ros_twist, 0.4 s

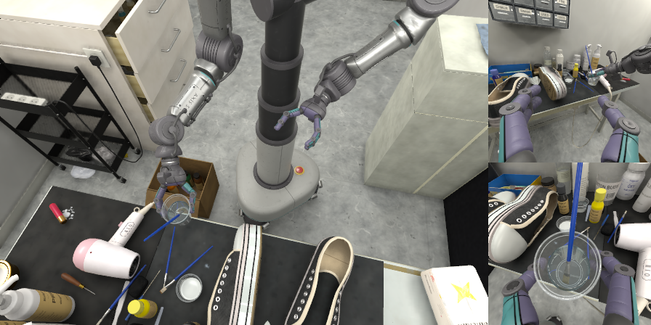R 231 -428 113, 73 -34 -59, -43 -90 0, 47, tips 0 -31 96, 8 27 97, -8 27 97. L 249 -144 197, 34 -93 -15, -94 -34 0, 64, tips 0 38 96, 8 -37 97, -8 -37 97. Camera 513 -391 689, -46 22 -86, 51 86 -5

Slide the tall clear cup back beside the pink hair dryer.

right_twist: {linear: {x: -0.025, y: -0.096, z: -0.051}, angular: {x: -0.01, y: 0.01, z: -0.42}}
right_gripper: {position: 0.032}
right_thumb: {thumb_x: 0.000, thumb_y: 0.000, thumb_z: 0.000}
right_index: {index_x: 0.000, index_y: 0.000, index_z: 0.000}
right_middle: {middle_x: 0.000, middle_y: 0.000, middle_z: 0.000}
left_twist: {linear: {x: 0.000, y: 0.000, z: 0.000}, angular: {x: 0.00, y: 0.00, z: 0.00}}
left_gripper: {position: 0.064}
left_thumb: {thumb_x: 0.000, thumb_y: 0.000, thumb_z: 0.000}
left_index: {index_x: 0.000, index_y: 0.000, index_z: 0.000}
left_middle: {middle_x: 0.000, middle_y: 0.000, middle_z: 0.000}
